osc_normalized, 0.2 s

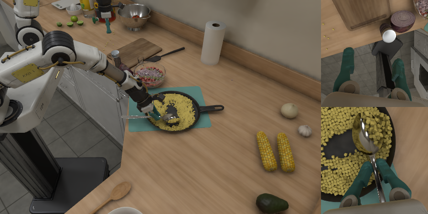R 597 -36 53, 51 -11 -86, -7 -99 9, 7. L 346 414 250, 0 0 -100, 21 -98 0, 72. Camera 601 -722 824, 1 69 -72, 100 -1 0

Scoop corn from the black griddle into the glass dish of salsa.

[-0.002, 0.027, 0.032, -0.206, -0.057, 0.064, 1.00, 0.000, 0.000, 0.000, 0.000, 0.000, 0.000, -1.00]
